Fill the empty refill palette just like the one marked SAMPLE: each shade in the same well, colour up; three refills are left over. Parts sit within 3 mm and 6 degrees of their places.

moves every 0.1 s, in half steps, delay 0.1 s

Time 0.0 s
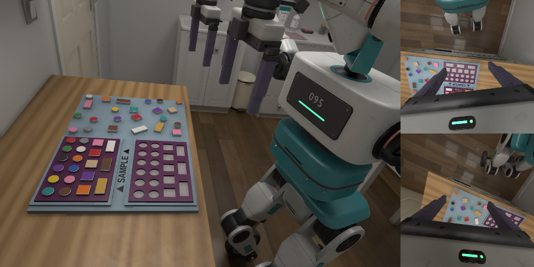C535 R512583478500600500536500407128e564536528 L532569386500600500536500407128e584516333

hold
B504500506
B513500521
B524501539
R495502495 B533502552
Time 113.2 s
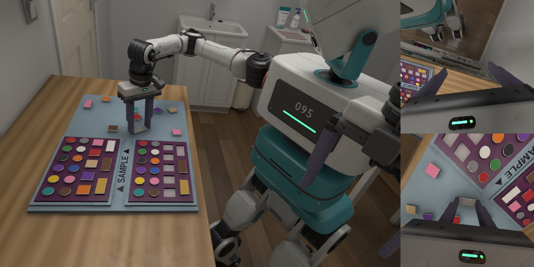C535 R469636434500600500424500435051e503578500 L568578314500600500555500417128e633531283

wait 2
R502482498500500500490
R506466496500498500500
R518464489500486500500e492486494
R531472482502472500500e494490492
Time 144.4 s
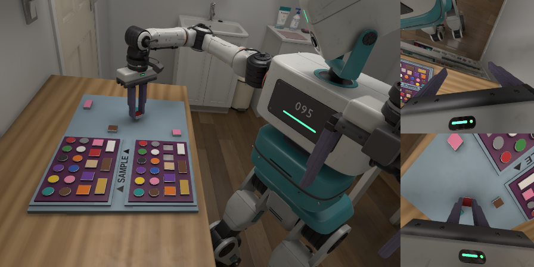C535 R464632451500600500435499424029e512574509 L568578314500600500555500417128e633531283

R545480432500466500500
R552490423500462498500e464500468
R556496419500462498500e460498462 Le500496500
R556498417500462500500e456502456
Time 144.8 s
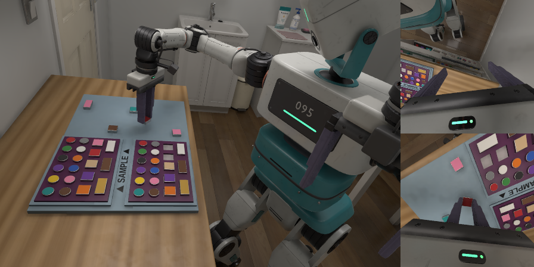C535 R474628436500600500457500410029e506575504 L568578314500600500555500417128e633531283

R556500417500464500500e456506450
R556502417500464498500e453502442
R556504417498462498500
R554506421498462500500
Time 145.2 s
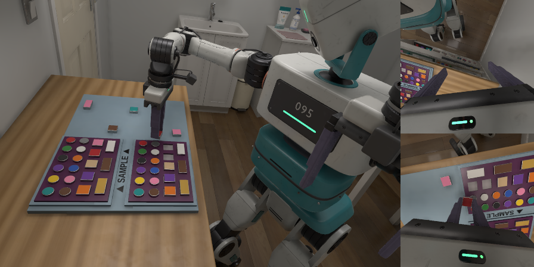C535 R486628418500600501484501401029e497575492 L568578314500600500555500417128e633531283

R547510432500466500500
R535514446500470498500
R520520467498478498500
R509522486
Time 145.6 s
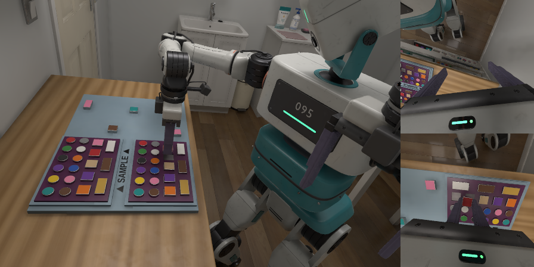C535 R496630404500600501509501400029e489577478 L568578314500600500555500417128e633531283

R504514496498496500500
hold
R500500500500500500500
hold
hold
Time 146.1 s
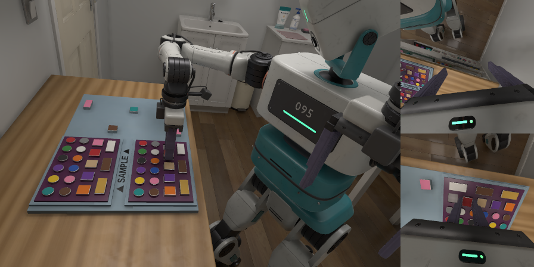C535 R496633403500600500512500401029e488578477 L568578314500600500555500417128e633531283

R500508500
R500514500
hold
R500504502
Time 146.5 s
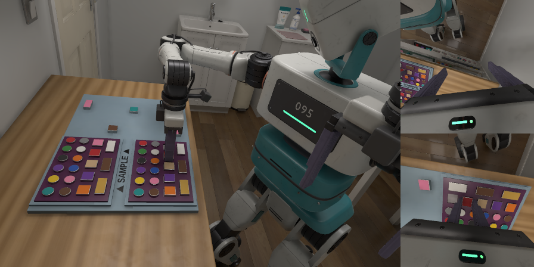C535 R496635403500600500512500401029e488579477 L568578314500600500555500417128e633531283

hold
hold
R500500500500500500510
R500500500500500500506
hold
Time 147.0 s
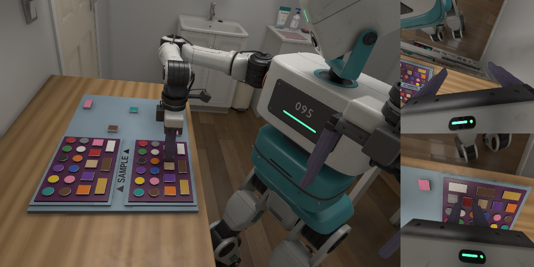C535 R496635403500600500512500401029e489579477 L568578314500600500555500417128e633531283

hold
hold
hold
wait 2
R500484500
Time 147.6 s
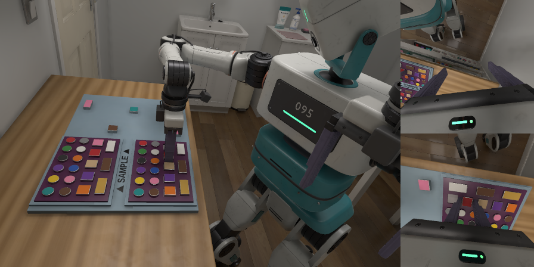C535 R496635403500600500512500401035e489579477 L568578314500600500555500417128e633531283

R500468504500500500503
R503468526500498500500
R506478550500496500500
R507488572500496500500
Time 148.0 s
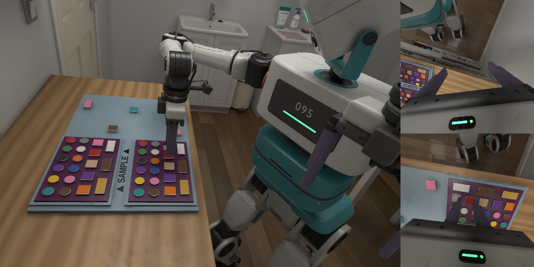C535 R497629407500600500513500401037e489577479 L568578314500600500555500417128e633531283

R510494584502496500500
R512498590502494500500
R512502586
R510508574502496498500
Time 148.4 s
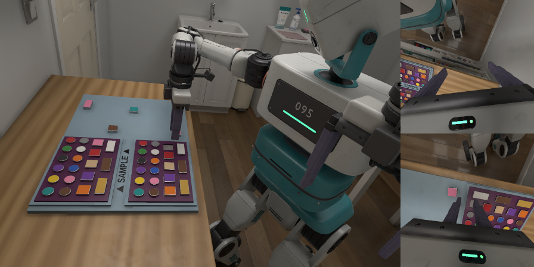C535 R499628425499600500516500401038e500575497 L568578314500600500555500417128e633531283

R509512558502496498500
R504512538
R503510520500498500500
hold
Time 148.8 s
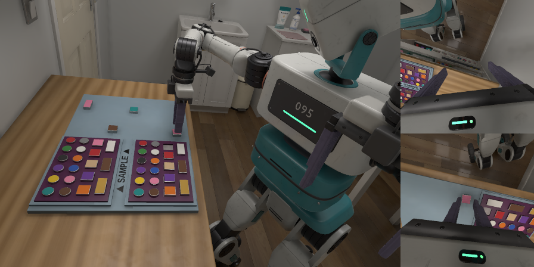C535 R501631436500600500518500402038e512574509 L568578314500600500555500417128e633531283

R500502502
hold
hold
R500516500
R500528500
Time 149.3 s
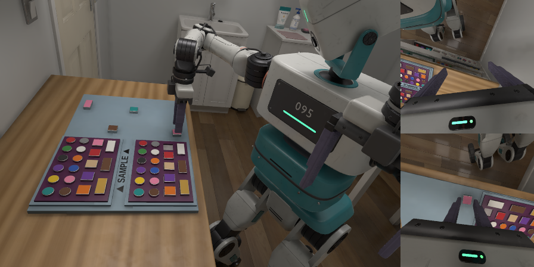C535 R501631436500600500519500402038e514573510 L568578314500600500555500417128e633531283

R500526500
R500514500500500500483
R500506500
hold
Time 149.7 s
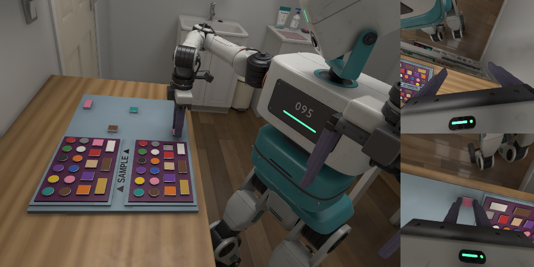C535 R501636436500600500519500402036e514574510 L568578314500600500555500417128e633531283

R500500500500502502500
hold
R500500500500500500500
hold
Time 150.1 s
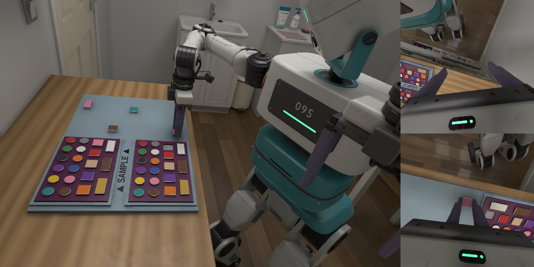C535 R501636436500600500518500402029e514574510 L568578314500600500555500417128e633531283

hold
hold
R498482498
R498466490
R495464470500502500500
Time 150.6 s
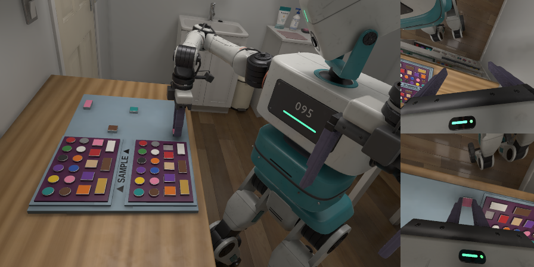C535 R501636436500600500518500402029e514574510 L568578314500600500555500417128e633531283

R488472453500506500500
R483484435500506500500
R482496427500506500500e432506427
R485506433500506500500e447502434
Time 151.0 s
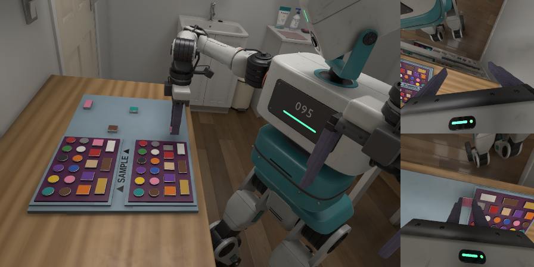C535 R498629427500600500515500401029e503575500 L568578314500600500555500417128e633531283

R487512447
R492518468498504500500
R495522488
R500514498
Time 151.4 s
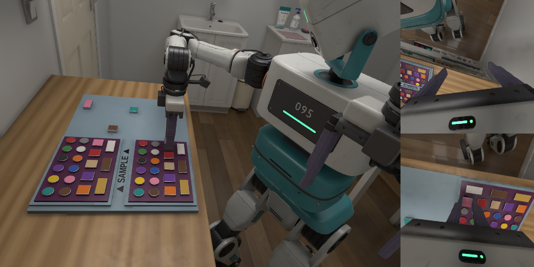C535 R496631415500600500512500401029e494576489 L568578314500600500555500417128e633531283

R500504500
hold
hold
R500508500
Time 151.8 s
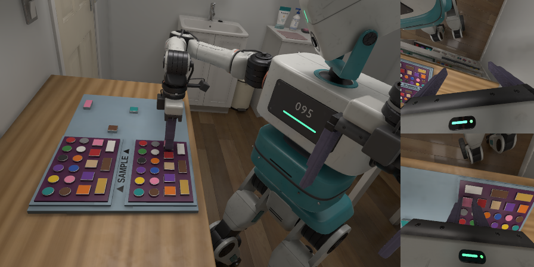C535 R495633415500600500511500401029e495577489 L568578314500600500555500417128e633531283

R500516500
hold
hold
R500500500
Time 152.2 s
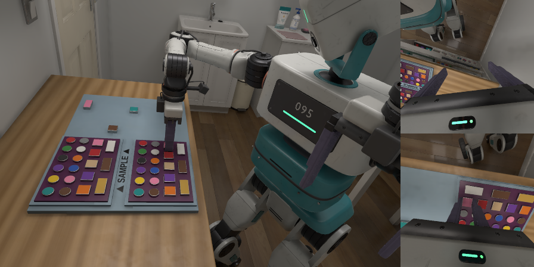C535 R495635415500600500511500401029e495578489 L568578314500600500555500417128e633531283

hold
R500500500500500500510
R500500500500500500505
hold
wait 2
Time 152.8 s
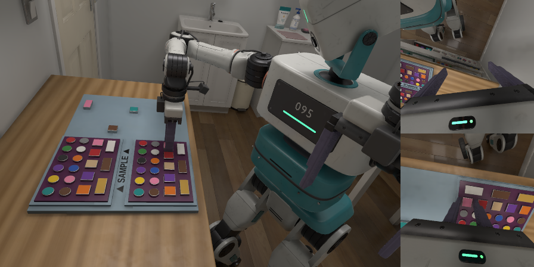C535 R495635415500600500511500401039e495578489 L568578314500600500555500417128e633531283

hold
hold
hold
R500482500
R498464502
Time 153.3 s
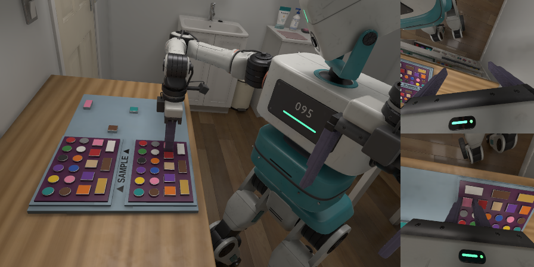C535 R495635415500600500511500401034e495578489 L568578314500600500555500417128e633531283

R489452519
R480444539500500500540
R471434557500500500540
R465424566502500500540
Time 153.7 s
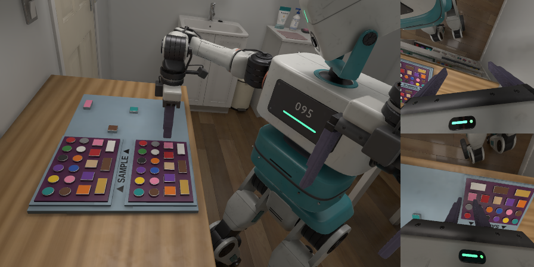C535 R492623421500600499511499401034e497575492 L568578314500600500555500417128e633531283

R465420568502500500540
R465422564502500500540
R472440549502500500540e517484517
R482462533502500500540e515476511
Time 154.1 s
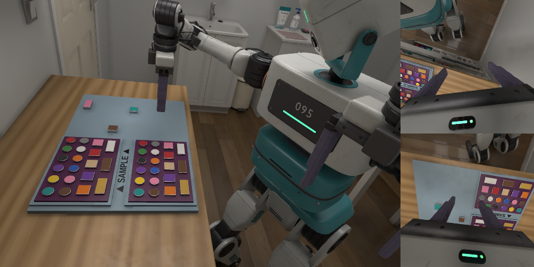C535 R485606435500600500511500401074e503572500 L568578314500600500555500417128e633531283

R487472525502500500540e515474511
R491480518500500500533e512482509
R495488512e508488506
R496494506
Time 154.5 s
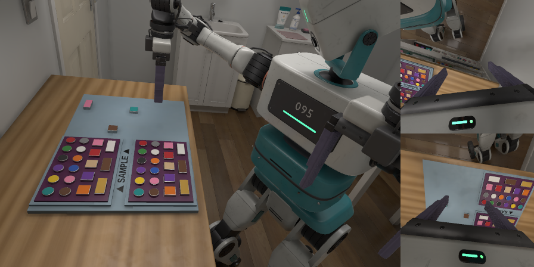C535 R482601439500600499511499401114e506567503 L568578314500600500555500417128e633531283

hold
hold
hold
hold
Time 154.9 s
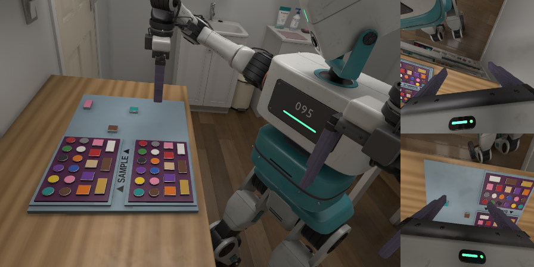C535 R482600440500600500511500401128e506566503 L568578314500600500555500417128e633531283

hold
hold
hold
hold
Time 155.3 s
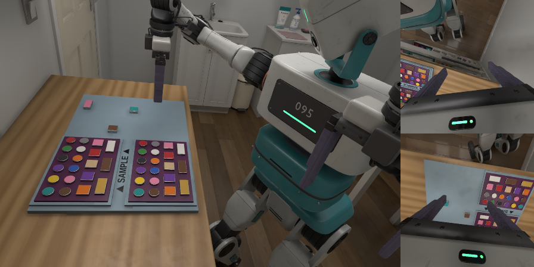C535 R482600440500600500511500401128e506566503 L568578314500600500555500417128e633531283

hold
hold
hold
hold
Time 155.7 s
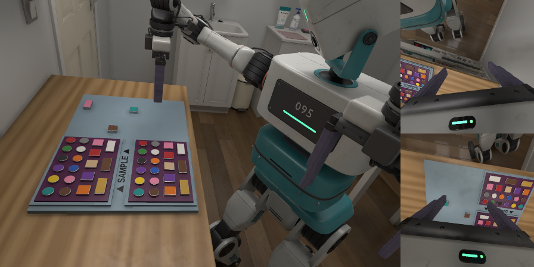C535 R482600440500600500511500401128e506566503 L568578314500600500555500417128e633531283

done
